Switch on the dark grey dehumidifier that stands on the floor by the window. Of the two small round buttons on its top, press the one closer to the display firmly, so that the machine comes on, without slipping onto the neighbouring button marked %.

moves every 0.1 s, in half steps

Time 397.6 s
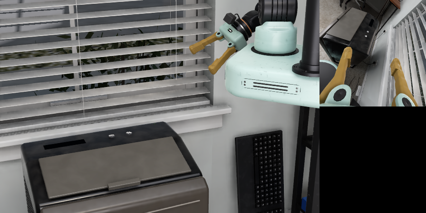C520 R527600615419555479460473587100e574518615

R500500500500500500480
R493502496504496500500
R480504491510490499460
R467508485517482498500
R455510481523476497460
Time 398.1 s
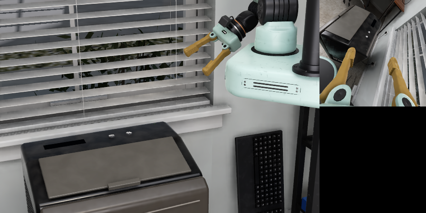C520 R522602612422558477451466580073e570518614

R448512477528472495460
R447512476528472495460
R447512476527472497460
R447514479529470498460
R447514479529470498467
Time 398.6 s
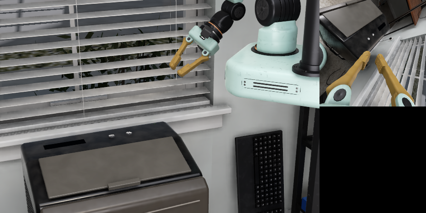C520 R508605606431567473431451554011e556517610

R447514479527472497500
R448514477527472497500
R448514477529472498500
R447514479529472498500
R447514479529472498500
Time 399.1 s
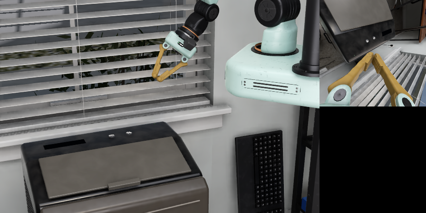C520 R494610600440576474420444521000e544517603

R447516479530470496500
R447518479528470495500
R446518481527472497500
R448518482529472498500
R448520482529472498500
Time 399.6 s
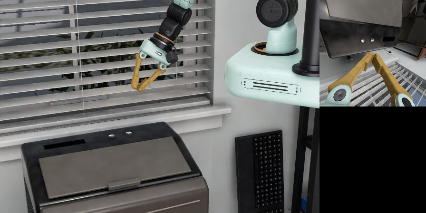C520 R481615595450584480417447485000e534520595

R448520482529472498500
R448524482527472497500
R450526483527470497500
R455528486527472497500
R460530486526474499500
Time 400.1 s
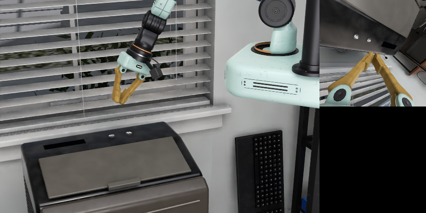C520 R468622590457590489424457452000e525528588

R468528491522480499500
R478522494516484500500
R488514497509490501500
hold
hold
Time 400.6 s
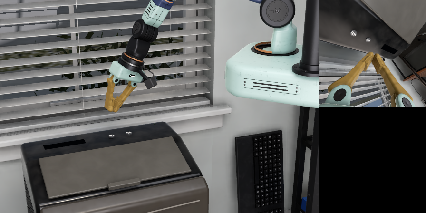C520 R465627589458591494429463440000e521534585

R497502501
R495516497
R490534494
R485548494
R485554494
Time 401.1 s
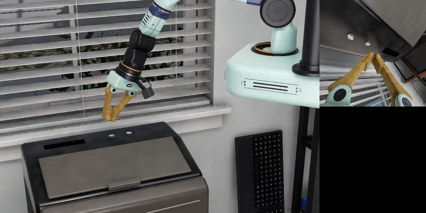C520 R462635588458591494429463440000e519540585

R490548494
R493540496
R496528500
R497518501
R497512501
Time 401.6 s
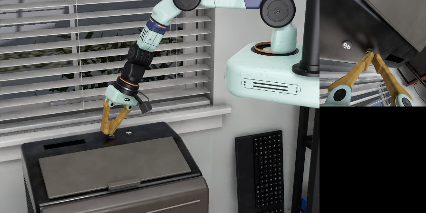C520 R461643587458591494429463440000e517549585

R500512500
R500512500
R500512500
R500512500501500498500
hold
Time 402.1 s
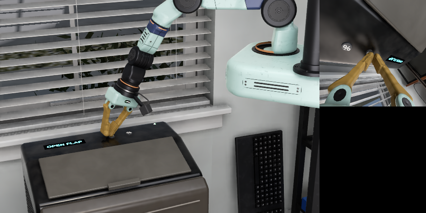C520 R461644587458590494429463440000e516550585

hold
hold
R500494500
R503474499500500500530
R512446500500500500500
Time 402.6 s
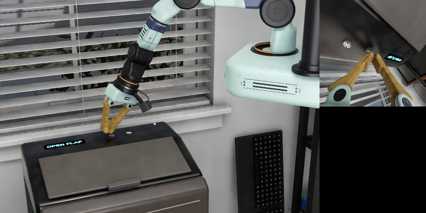C520 R461640587458591494429463440000e517548585

R524428498500500500540
R535418495500500500540
R541418493500500500540
R545426494498500499540
R547438495499500497540
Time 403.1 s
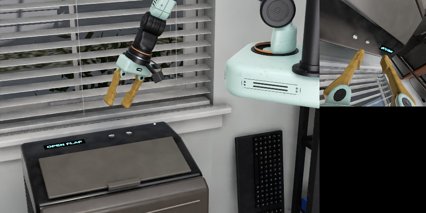C520 R471620586457590494429463440049e524527583

R541458496499500497540
R532474497500500500540
R517490498500500500517
hold
hold
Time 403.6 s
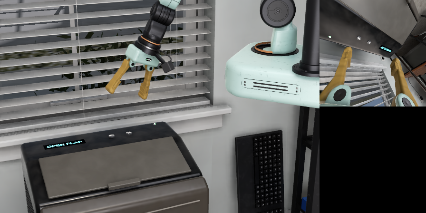C520 R476615585458590495429463440100e530520583

hold
R502500501
hold
hold
hold
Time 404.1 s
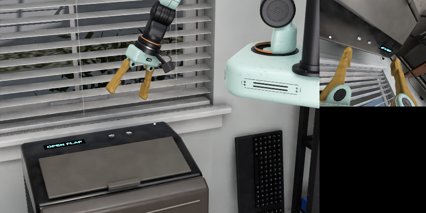C520 R476615585458590495429463440100e530520583

hold
hold
hold
hold
hold
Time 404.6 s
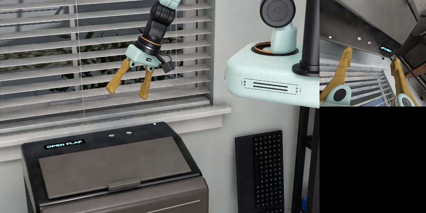C520 R476615585458591495429463440100e530520583

done
